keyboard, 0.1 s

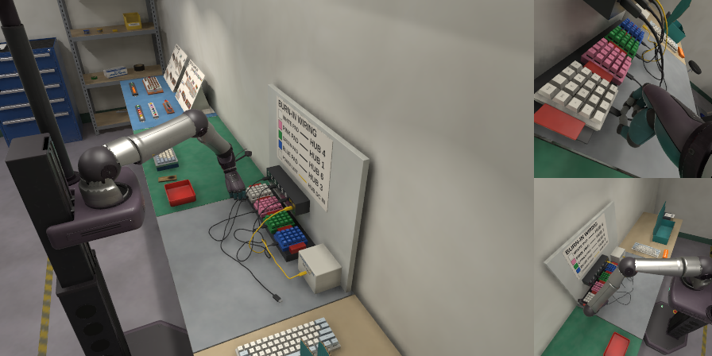R -132 1001 1382, 7 100 6, 38 3 -92, 0, tips 16 39 107, 19 52 109, 7 45 62, -10 44 56, -22 42 50. Base. Camera 1838, -1 54 84, 100 2 0

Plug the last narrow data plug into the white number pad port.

> a2 s1
